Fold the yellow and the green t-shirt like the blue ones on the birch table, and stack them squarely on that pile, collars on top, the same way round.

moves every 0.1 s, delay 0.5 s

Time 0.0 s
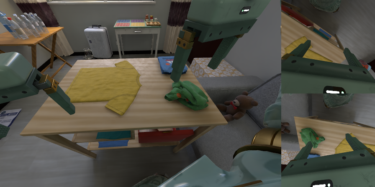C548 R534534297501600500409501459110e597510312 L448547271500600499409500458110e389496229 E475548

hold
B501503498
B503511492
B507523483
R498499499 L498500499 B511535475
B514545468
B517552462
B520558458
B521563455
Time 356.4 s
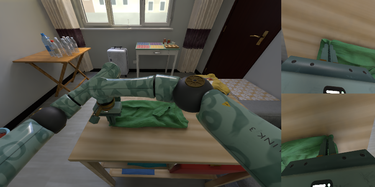C539 R466604319500600500400500500005e533537295 L466604352500600499600500501004e426565295 E500539

R506483499 L506483500
R508482499 L508482499
R509481499 L510481499
R511481499 L511480499
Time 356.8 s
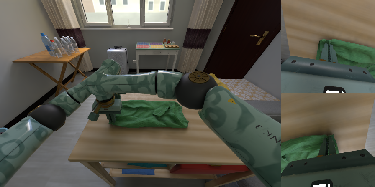C539 R467600319500600501400500500005e534534295 L467600352500600500600500501004e426563295 E500539

R512481498 L512481499
R514481498 L513480499
R515480499 L515480499
R516480499 L516480499
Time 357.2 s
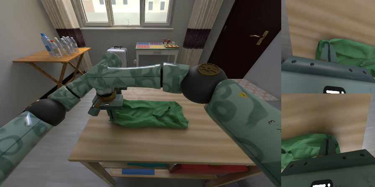C539 R470593319499600501400499500005e537530296 L470593352500600500600500501004e427558297 E500539

R517480499 L518481499
R519482499499499499500 L519482499
R520483499 L519483498501500500500
R520486499500500500500 L519485498
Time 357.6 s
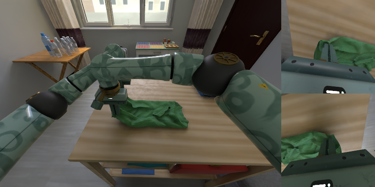C539 R476584319499600500400499500005e544523297 L475584352500600499600500501004e432550299 E500539

R520488499500500501500 L520487498500500501500
R520490499500500502500 L521489499500500502500
R520490499500500502500 L520490499500500503500
R520491499500500503500 L519491499501500503500
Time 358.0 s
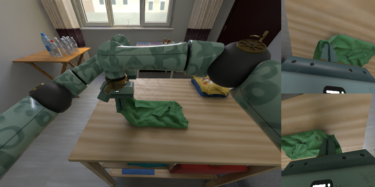C539 R482577318500600500400500499005e550519297 L482578351500600499600500501004e437545300 E500539

R519492499 L519492498501500503500
R518493499500500502500 L519493499500500503500
R517494499500500502500 L518494499500500502500
R517495499500500502500 L517495499500500502500
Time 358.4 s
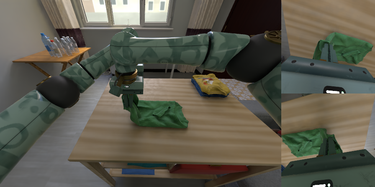C539 R491573318498600500400498499005e559516296 L490573351498600500600502501004e445540300 E500539

R516496499499500502500 L515496499501500502500
R514497499499500502500 L514497499
R512498500 L512497499500500501500
R510498499500500501500 L510498499500500502500
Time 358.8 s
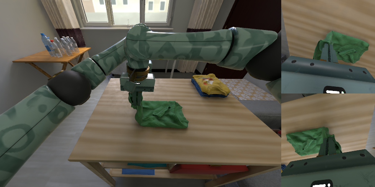C539 R498570318494600501400494499005e569514296 L498570351494600499600506501004e456535298 E500539

R508498499 L508498499
R505499499 L505499499
hold
hold
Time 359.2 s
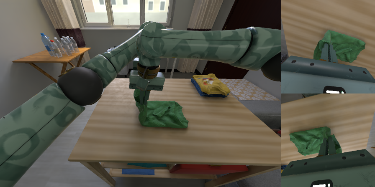C539 R505568318491600500400491499005e577514294 L504568351492600500600508501004e466532295 E500539

hold
hold
hold
hold
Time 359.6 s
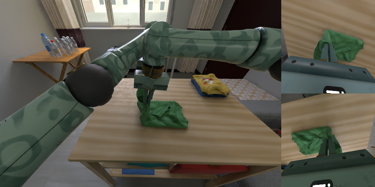C539 R508568318490600500400490499005e580515294 L507568351490600500600510501004e474528291 E500539

hold
R499499499 L499499499
R498499499 L498499499 B501498500
R496499499 L496499499 B501497500
R496500498 L496500498 B501496500
R495500497 L495500497 B502495500
R493499497 L493499497 B502493500
R492499497 L493499497 B502492500
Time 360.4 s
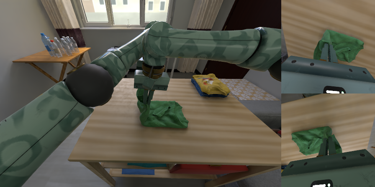C539 R507568318490600500400490499005e580515294 L507568351490600500600510501004e474528291 E500539

R491499496 L492500496 B503491500
R490499496 L490499496 B503490500
R490500497 L489500497 B504489500
R489500496 L488499496 B504489500
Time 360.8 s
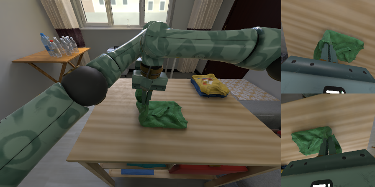C539 R506568317490600500400490499005e579515294 L506568350490600500600510501004e469531294 E500539

R488499495 L488499495 B504488500
R486499494 L486499495 B504487500
R486499494501500501500 L486499494 B504486500
R486499495 L486499495 B505485500
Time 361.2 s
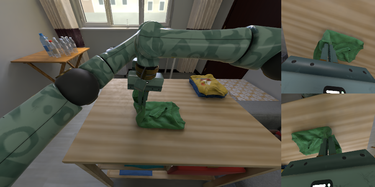C539 R502568316491600500400491499005e576514294 L502568349490600500600510501004e462533297 E500539

R485500495 L485500495 B505484500
R484499494 L485499495 B505484500
R484500494 L484499494 B505484500
R484499493500500500500 L483499494 B505484500
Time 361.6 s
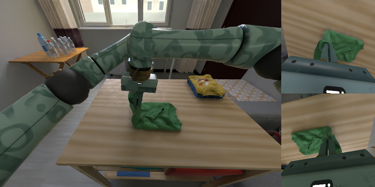C539 R497568315491600500400491499005e571513295 L497568348490600500600510501004e454535299 E500539

R484499494 L483499494 B505483500
R483499494 L483500494 B506483500
R483499493 L484499494 B506483500
R483500494 L484500494e483504499 B505483500
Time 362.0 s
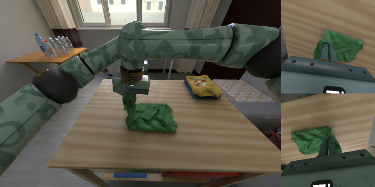C539 R490568312490599500401490499005e565512295 L490568345490599500599510501004e443535300 E500539

R484500494 L484499494 B505483500
R484499494 L484499494 B505484500
R484499494 L483499495 B506484500
R484500494 L484499495 B505484500
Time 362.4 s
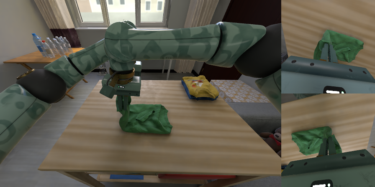C539 R483568310490599500401490500005e559512295 L483568343490599500599510501004e435535300 E500539

R485500494 L485499494 B505484500
R486499494 L486499494 B505485500
R486499494 L486499495 B505486500
R486500495 L486499496 B504487500
